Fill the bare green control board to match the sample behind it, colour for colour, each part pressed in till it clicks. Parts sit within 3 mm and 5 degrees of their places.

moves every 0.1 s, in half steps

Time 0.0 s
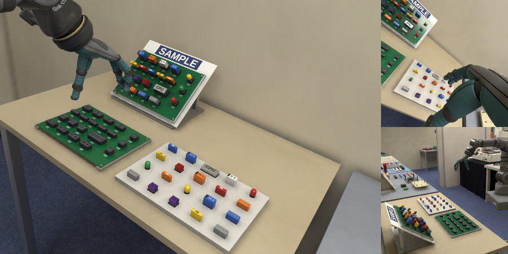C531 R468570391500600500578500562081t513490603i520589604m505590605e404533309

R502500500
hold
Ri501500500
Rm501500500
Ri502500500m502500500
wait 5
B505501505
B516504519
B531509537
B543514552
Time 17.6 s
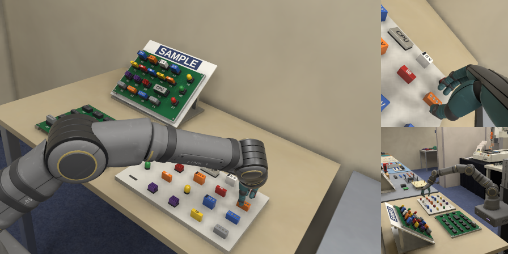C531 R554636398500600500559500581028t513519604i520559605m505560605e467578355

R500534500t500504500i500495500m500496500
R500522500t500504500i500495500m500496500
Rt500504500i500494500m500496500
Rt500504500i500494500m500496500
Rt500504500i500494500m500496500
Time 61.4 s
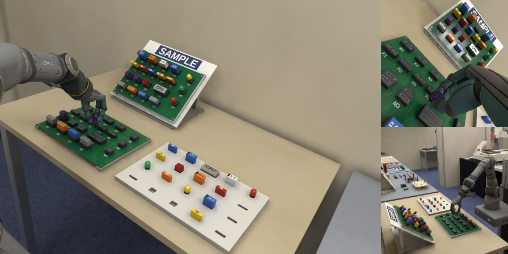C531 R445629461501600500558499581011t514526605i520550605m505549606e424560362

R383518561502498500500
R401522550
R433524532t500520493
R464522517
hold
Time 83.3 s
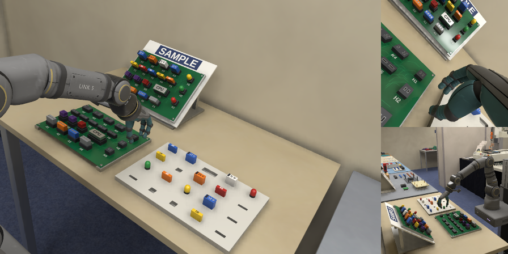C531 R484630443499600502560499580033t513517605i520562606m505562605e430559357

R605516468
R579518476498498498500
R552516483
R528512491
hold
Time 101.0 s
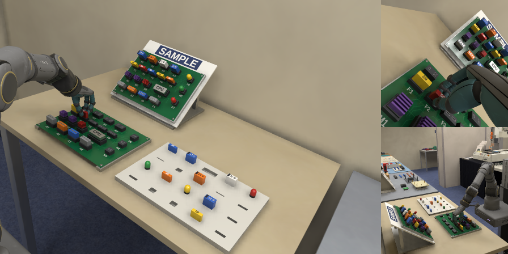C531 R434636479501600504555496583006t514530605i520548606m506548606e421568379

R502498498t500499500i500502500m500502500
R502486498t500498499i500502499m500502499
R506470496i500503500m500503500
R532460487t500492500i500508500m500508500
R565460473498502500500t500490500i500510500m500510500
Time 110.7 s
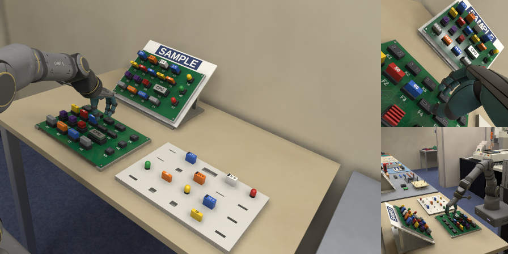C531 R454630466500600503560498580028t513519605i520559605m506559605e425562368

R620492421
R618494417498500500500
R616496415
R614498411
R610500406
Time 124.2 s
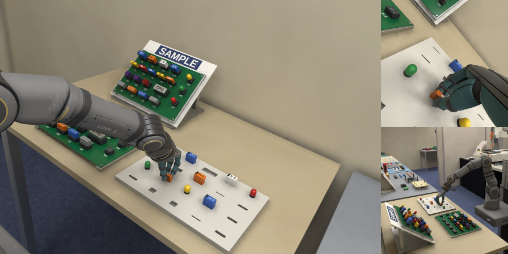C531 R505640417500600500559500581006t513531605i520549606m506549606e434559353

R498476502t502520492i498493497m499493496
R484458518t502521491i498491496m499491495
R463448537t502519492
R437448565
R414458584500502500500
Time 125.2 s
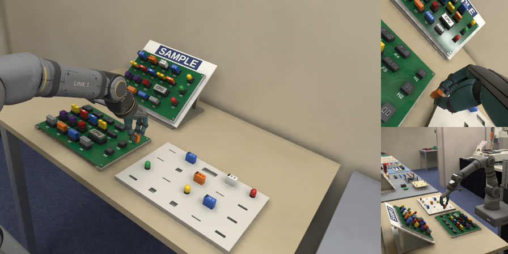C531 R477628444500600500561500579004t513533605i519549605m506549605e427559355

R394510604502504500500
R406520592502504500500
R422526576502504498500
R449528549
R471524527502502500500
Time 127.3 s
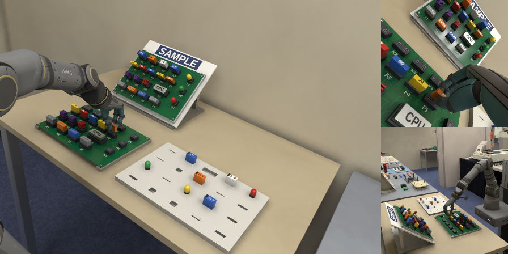C531 R460634460502600501561498580004t513533605i519549605m506549605e427562365

R498510498
R500516500
R500520498
R502524500
R502528498
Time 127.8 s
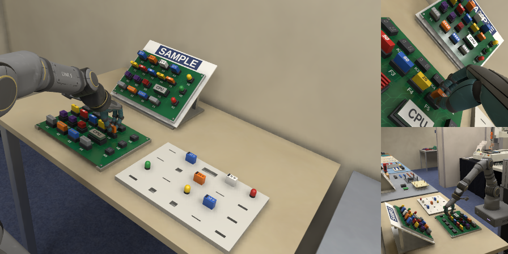C531 R460636460503600502557497582004t513533604i519549605m506549605e428562365

hold
hold
R502504500
R500496500
R500494500
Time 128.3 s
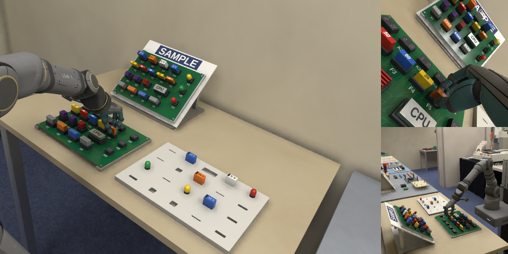C531 R460637460503600502557497582004t513533604i519549605m506549605e428562366

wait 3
R502498500t501514495i499493498m499493497
R502500500t500505498i500498499m500497499
Rt500499500i500501500m500501500
R502498498t500499500i500501500
R500484498t500499500i500502500m500502500
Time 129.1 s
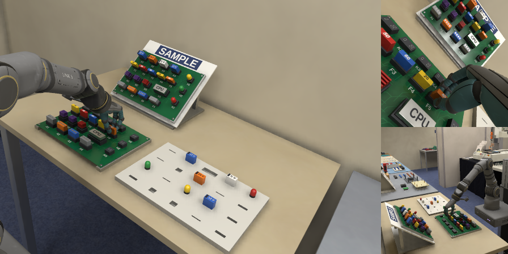C531 R460637460503600501557497582008t513531605i520551605m506551605e428562366

R506470498t500498500i500502500m500502500
R532460491t500493500i500506500m500506500
R562460479t500487500i500511500m500511500
R597468466498502502500t500487500i500512500m500510500
R619476461i500507500
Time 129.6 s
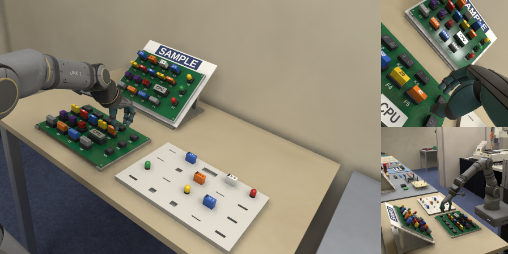C531 R470630457502600501558498582031t512519605i520563605m506562605e429561363

R633486457i500502500
R637494455
R639500453500500502500
R639504453
R639508453500502502500
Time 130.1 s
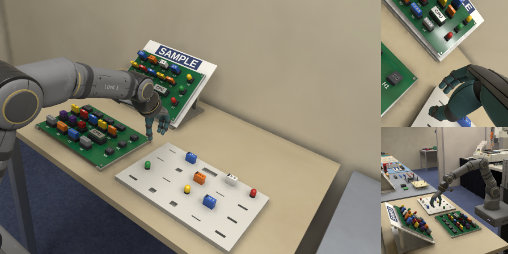C531 R497629448501600500558499581035t512516605i520563605m506563605e438563363

R637512453
R625514457
R611518463
R583518472
R556518481
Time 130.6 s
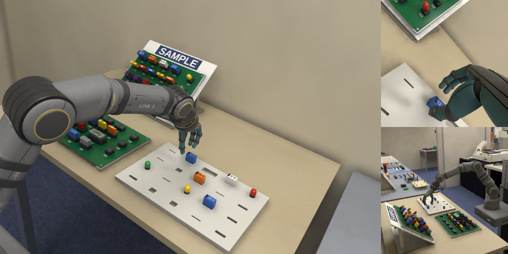C531 R519632440500600500559500581035t512516605i520563605m506563605e450568364

R530512489
hold
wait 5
R500500502
hold
hold
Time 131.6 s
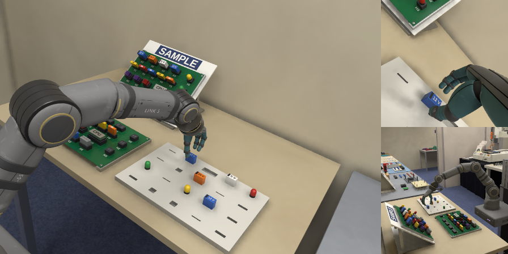C531 R521634439501600500559499581035t512516605i520563605m506563605e452570364

hold
R500514500500500502500t500505500i500498500m500497500
R500528500t500507500i500496500m500495500
R500534500i500496500m500495500
R500532500t500506500i500496500m500494500
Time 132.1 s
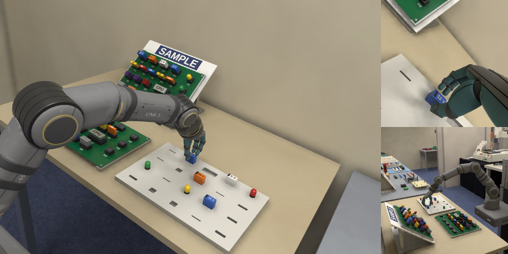C531 R521637440500600500559500581026t512522605i520560605m506559605e453570365

Rt500505500i500496500m500494500
R500510500t500505500i500496500m500494500
Rt500505500i500496500m500494500
Rt500505500i500496500m500494500
Rt500500499i500496500m500499499
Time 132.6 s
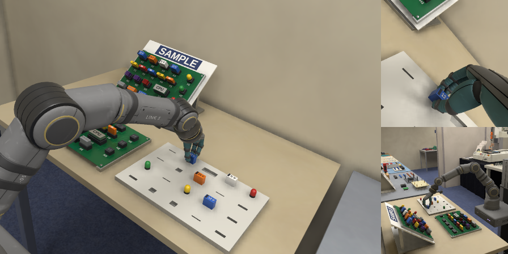C531 R521639440500600500559500581013t513527605i520554605m506551606e453571365

Rt500500499i500496500
R500490500i500495500
R498478502t500502500i500501500m500499500
R480464514t501510498i500498499m499495499
R455454527t502517495i499495498m499492497
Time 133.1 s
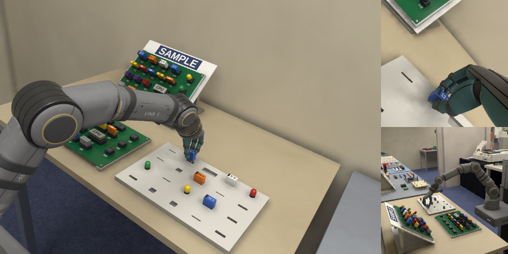C531 R521637440500600500559500581012t513527605i520552605m506551605e452570365

R427456544t502520493i499491497m499490496
R403462560
R390470568500502500500i498490497
R382478571
R380482573i498491497
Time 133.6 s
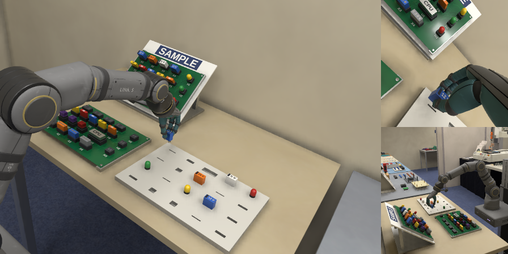C531 R500629453500600500559500580010t513529605i520551605m505550605e443566367

R380486575
R380490575
R380492575
R380496573
R380496573
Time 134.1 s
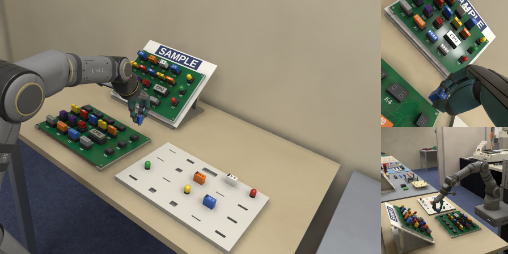C531 R476628468500600500560500580010t513528605i519551605m505550605e434566373

R380498573
R378500573502502500500
R378502573
R380504573
R380508575
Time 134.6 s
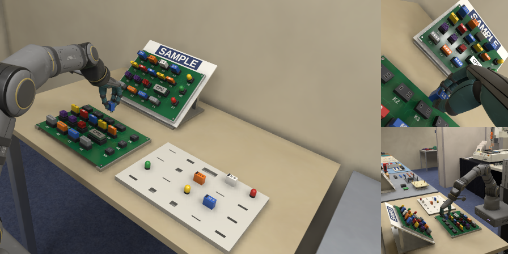C531 R455628481500600500560500580010t513528605i519551605m505550605e427571382

R382512573
R395518564502500498500
R415522552
R443522535
R470520519
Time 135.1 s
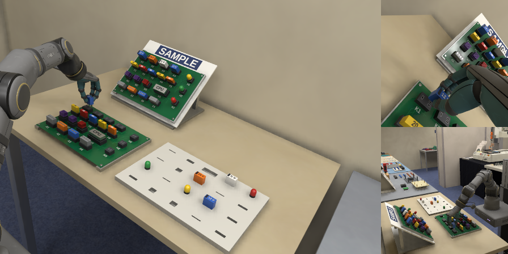C531 R434632494501600501560499580010t513528605i519551605m505550605e420580392

hold
Rt500518493
hold
R502500498
Rm500490495
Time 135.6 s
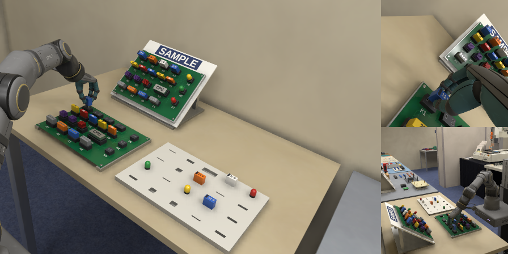C531 R433633495501600501560498580010t512529604i519551605m505551605e419581393

hold
R502498498502498502500
R500500498504492502500e514488490
R500502496506490502500
R502506496
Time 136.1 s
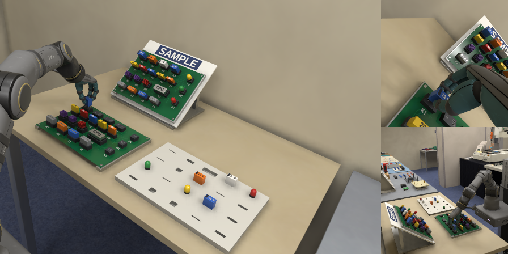C531 R433634495500600503558497582010t512528604i519551605m506551605e421579392

R502510498
R500516498
R502522500
R502526500
R502528500
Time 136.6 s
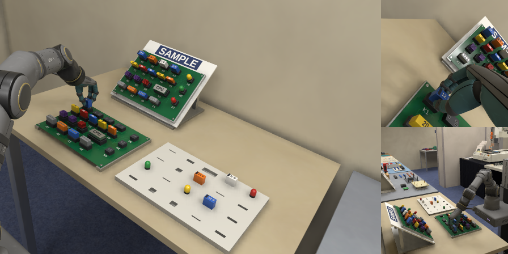C531 R433635495500600505557496582010t512528604i519551605m506550605e421579391

Rt502519493
R502516498
R504502498
R502494500
R502494500
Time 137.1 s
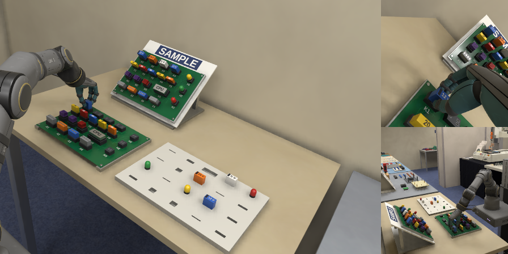C531 R433636494500600504557497582010t512528604i519551605m506550605e421579392

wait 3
Rt501510497i500496499m499495498
R500498500t500501500i500499500m500499500
Rt500499500i500501500m500501500
R500496498t500499500i500502500m500502500
R502486498t500498500i500502500m500502500
R506472494t500498500i500503500m500503500
R523462477t501492500i500508500m500508500
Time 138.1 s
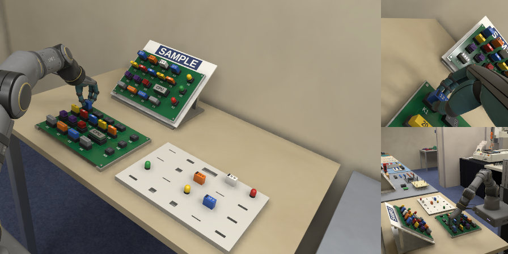C531 R433634494500600504557497582016t512525605i520554605m506553605e421578391

R545460455t501490500i500509500m500510500
R570466430498502500500
R588476412
R596486402
R602490398i500501500
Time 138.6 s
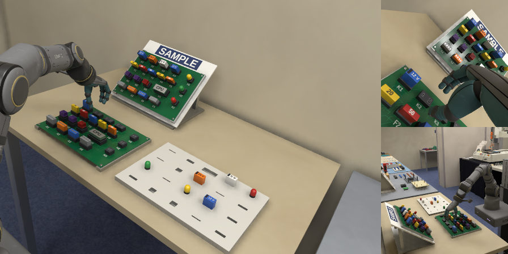C531 R446629482500600504557497582035t513515605i520562605m506563605e425569380

R604494398
R604498398
R606500400496502502500
R608500402
R610502404
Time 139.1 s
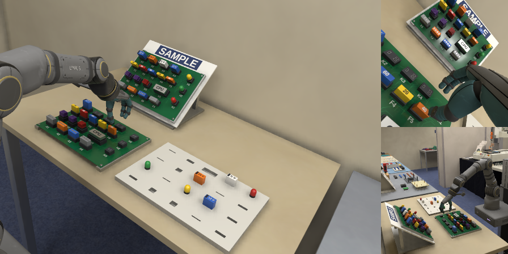C531 R466628462500600503558498582036t513515605i520563605m506563606e429562365

R610502408
R612504411
R614504413498502500500
R616506413
R618506415
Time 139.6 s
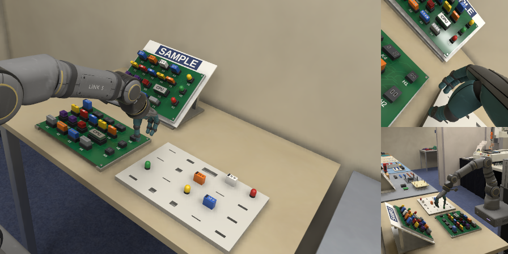C531 R488629444499600502558499581036t513515605i520563605m506563606e432560359

R620508417498500498500
R620510419
R620512421498500500500
R620512423498502500500
R612514429
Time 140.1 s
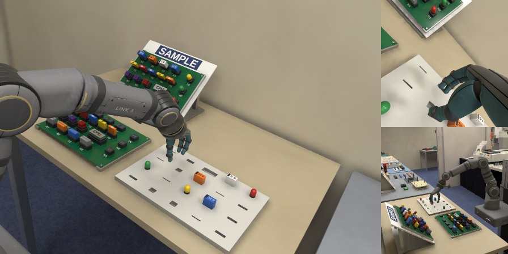C531 R512631427499600501559500581036t513515605i520563605m506563606e441562357

R597514438
R573516452
R551514467
R528510483
hold
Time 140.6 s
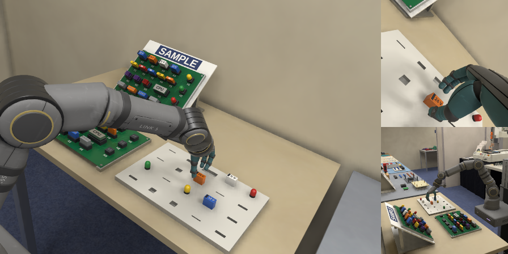C531 R526634418499600500559500581036t513515605i520563605m506563606e449565357

hold
hold
hold
R500514500t500506500i500495500m499494500
R500528500498500500500
R500536502t500506500i500495500m500494500
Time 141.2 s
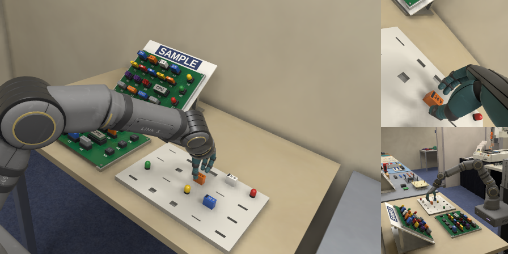C531 R527636418500600500559500581028t513519605i520560605m505559606e449566357

R502532502t500506500i500495500m500494500
Rt500505500i500495500m500494500
R500510500t500505500i500495500m500494500
Rt500506500i500494500m500494500
Rt500506500i500494500m500494500
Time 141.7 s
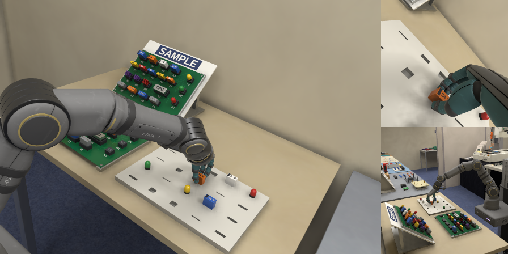C531 R527640418500600500559500581014t513526605i520553606m505551606e450566358

R500500500t500501500i500494500m500499500
R500498500t500506498i500498499m500496498
R500490500t501513495i499495497m500493496
R498478502t502521492i498492496m499490495
R480464516t502521492i498491497m499490495
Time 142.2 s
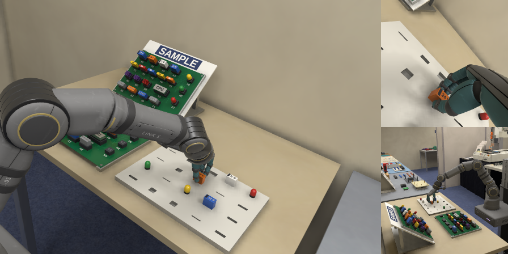C531 R527639418500600500559501581010t513528605i520550605m506550606e450566357

R459454535
R431456558t502519493
R410462576
R394472586
R388478591
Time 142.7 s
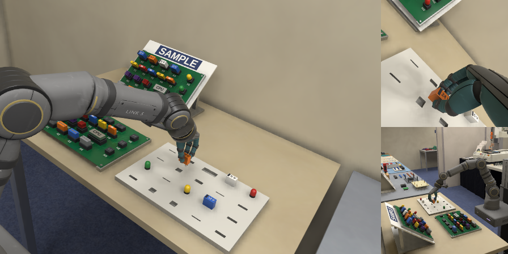C531 R514631429500600500559500581010t513528605i520550605m505550605e442563359

R388484591502500500500
R388486593
R386490593
R386492593
R386494593500502500500
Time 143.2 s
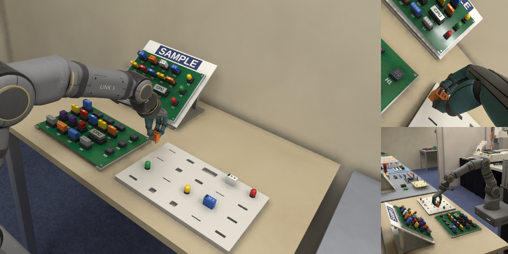C531 R491628448500600500559500581010t513528605i520550605m505550605e434562363

R388496591
R386500593502502498500
R388500591
R386504593
R386504593
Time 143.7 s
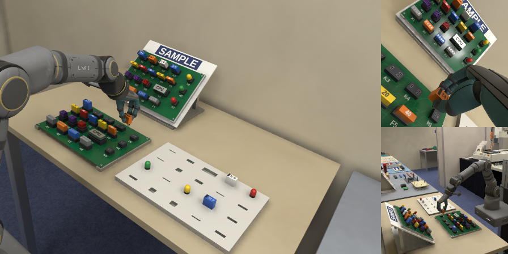C531 R468628467501600500560499580010t513528605i520550605m505550605e429564371

R388508593
R390512590
R402518580
R418522566502500500500
R445522543
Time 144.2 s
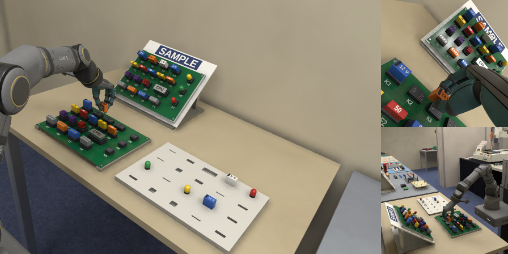C531 R449630483501600500560499580010t513528605i520550605m505550605e424572384

R469520523
R488514510
hold
hold
hold
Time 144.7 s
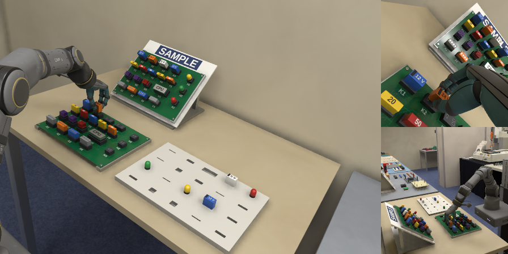C531 R444634487501600501560498580010t513528605i520550605m505550605e422574387

hold
hold
hold
R504498496
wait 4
R502500500500496500500
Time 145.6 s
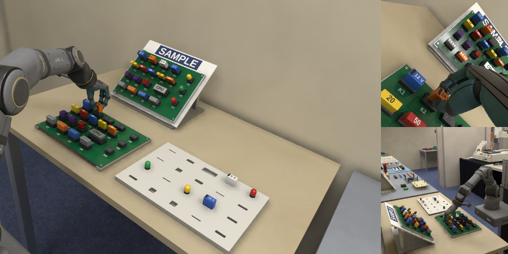C531 R444634487501600501560498580010t513528605i520550605m505550605e422574386

R502500500500492500500
R502504498
R502508498
R500514498
R502520500
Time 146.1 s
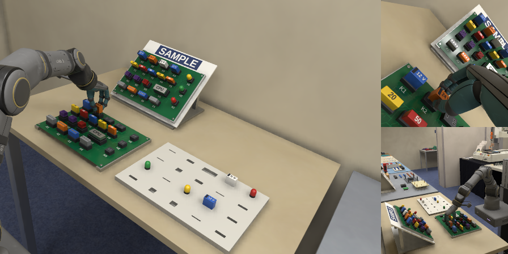C531 R444635487501600502557498582010t513528605i520550605m505550605e423573386

R502524500
R502528498
R502528498
R502522498
R504510498
